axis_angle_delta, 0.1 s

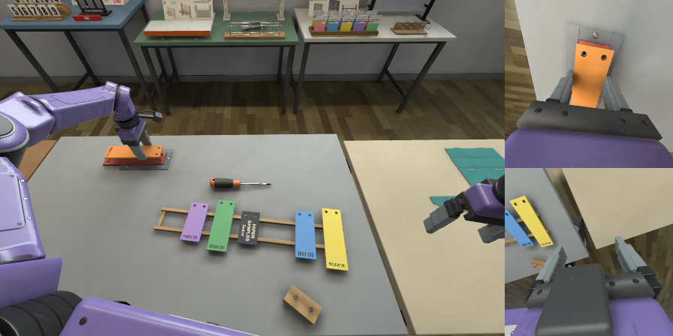R 380 -360 1019, 0 0 -100, 0 -100 0, 94. L 577 488 873, 0 0 -100, -98 -20 0, 54. Base. Camera 124 14 1448, 61 12 -79, 19 -98 0

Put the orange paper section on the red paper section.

right position: 0.0 0.0 0.0
left position: 0.0 0.0 -0.7; gripper: 4.4
